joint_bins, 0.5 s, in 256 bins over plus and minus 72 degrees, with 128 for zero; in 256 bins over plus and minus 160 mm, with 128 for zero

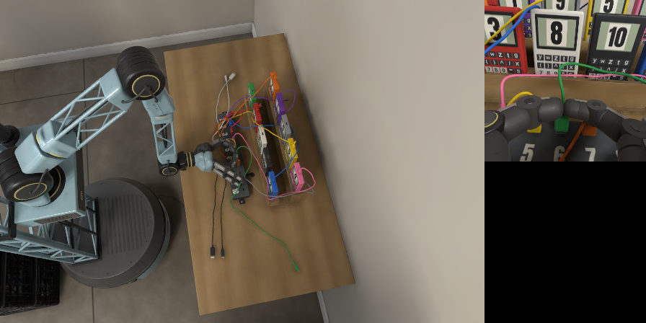R joints -20 62 -13 130 11 -90 103, 745 51 81, 99 1 -14, 1 -100 0, 0, tips 0 -14 158, 30 125 157, 0 7 160, -30 126 155. Torso joints 513. Base. Camera 659 -485 1420, 7 34 -94, 98 -20 0

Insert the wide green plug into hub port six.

128 129 128 128 128 127 128 1 128 128 128 128 129 127 128 128 128 128 130 125 128 128 128 128
